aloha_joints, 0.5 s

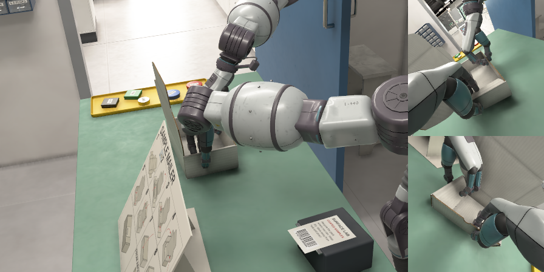R joints 48 58 -58 114 41 -71 52, 591 -266 908, -16 -1 -99, 99 1 -17, 0, tips 24 51 151, 32 70 153, 6 69 153. L joints 71 17 -77 70 98 -57 -54, 695 -134 912, -2 -9 -100, 7 99 -9, 36, tips 22 -29 153, 30 -84 154, 6 -87 154. Torso joints 566. Base. Camera 1037 1036 1675, -25 -83 -50, -94 34 -9
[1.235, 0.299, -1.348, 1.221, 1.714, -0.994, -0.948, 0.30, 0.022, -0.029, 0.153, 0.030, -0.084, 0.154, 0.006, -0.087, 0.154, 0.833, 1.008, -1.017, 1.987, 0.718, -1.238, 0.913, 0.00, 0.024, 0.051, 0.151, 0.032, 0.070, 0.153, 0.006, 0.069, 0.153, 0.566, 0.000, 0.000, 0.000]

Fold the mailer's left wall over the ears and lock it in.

[1.249, 0.271, -1.398, 1.183, 1.654, -1.007, -0.913, 0.19, 0.022, -0.039, 0.152, 0.030, -0.080, 0.153, 0.006, -0.084, 0.154, 0.833, 1.007, -1.017, 1.984, 0.726, -1.233, 0.906, 0.00, 0.024, 0.079, 0.138, 0.029, 0.049, 0.144, 0.007, 0.064, 0.151, 0.566, 0.000, 0.000, 0.000]
